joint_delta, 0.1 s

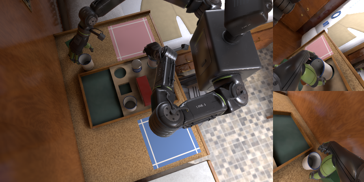R joints 103 24 -109 62 112 -48 -7, 653 -104 110, -2 -1 -100, 77 64 -2, 82, tips 15 -2 125, 21 95 125, 4 95 126, -13 95 121, -28 94 107. L joints 113 19 -105 130 72 -43 52, 290 -74 99, 0 -1 -100, -32 95 -1, 59, tips 15 -9 124, 22 -83 125, 4 -84 125, -12 -78 122, -28 -90 109. Torso joints 374. Base. Camera 428 395 969, -3 -32 -95, -100 9 0

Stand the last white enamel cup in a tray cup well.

R498498498500497502502499t500500500i499501500m500500500r500501500l500500500 L497497499501493499506485t501482498i499512499m500507499r500501500l500500500 B500500500
